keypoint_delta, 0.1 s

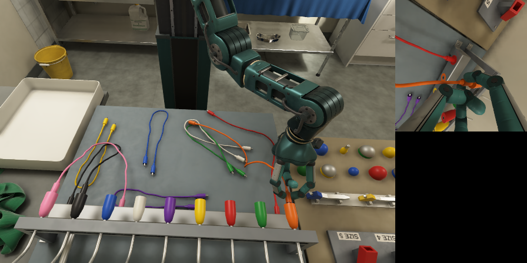R 239 533 222, -2 81 -58, -2 -58 -81, 21, tips 0 30 106, 12 7 150, -11 6 149. Base. Camera 1526, 2 79 61, 100 -3 0

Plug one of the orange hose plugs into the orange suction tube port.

R498501497500490486500507511i479488486m520489486
